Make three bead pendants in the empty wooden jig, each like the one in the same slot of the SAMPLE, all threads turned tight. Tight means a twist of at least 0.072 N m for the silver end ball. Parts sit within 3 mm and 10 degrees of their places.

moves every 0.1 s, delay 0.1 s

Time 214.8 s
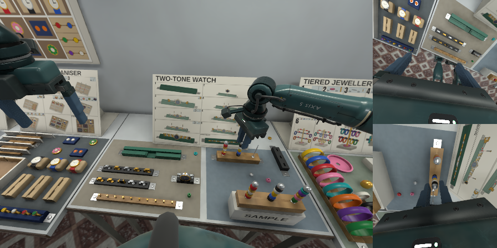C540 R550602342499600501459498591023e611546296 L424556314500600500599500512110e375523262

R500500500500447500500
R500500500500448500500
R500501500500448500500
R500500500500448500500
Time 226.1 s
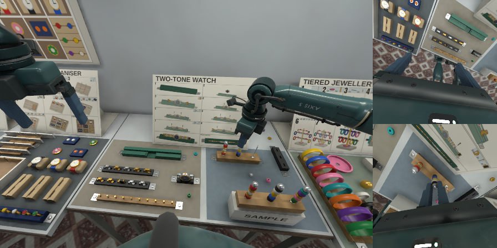C540 R550602342499600501577500563014e610547296 L424556314500600500599500512110e375523262

R500500500500552500500
R500500500500552500500
R500500500500553500500e499498501
R500500500500553499500
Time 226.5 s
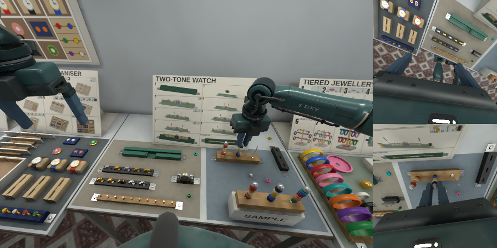C540 R550602342499600501599501490014e610547296 L424556314500600500599500512110e375524262

R500500500500552500500
R500500500500552500500
R500500500500553500500
R500500500500551500500
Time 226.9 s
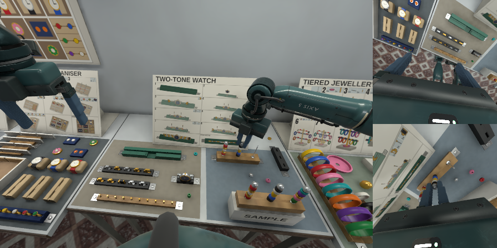C540 R550602342500600501563501423014e610548296 L424556314500600500599500512110e375524262

R500500500500539500500
R500500500500527500500
R500500500500518500500
R500500500500511500500
